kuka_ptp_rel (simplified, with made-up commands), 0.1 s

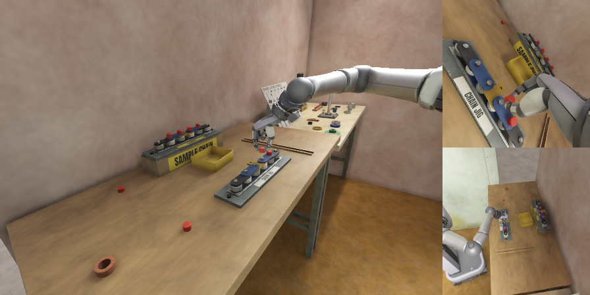R joints 96 56 85 116 -121 -71 66, 517 -122 91, 0 -1 -100, 100 1 0, 6, tips 13 25 104, 13 51 106, 5 37 53, -9 36 47. Torso joints 703. Base. Camera 376 466 340, 41 -83 -38, -91 -42 -6

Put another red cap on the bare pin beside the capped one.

PTP_REL {A1 -0.07, A2 -0.02, A3 -0.14, A4 0.06, A5 -0.18, A6 0.09, A7 0.16}
GRIP(0.0)
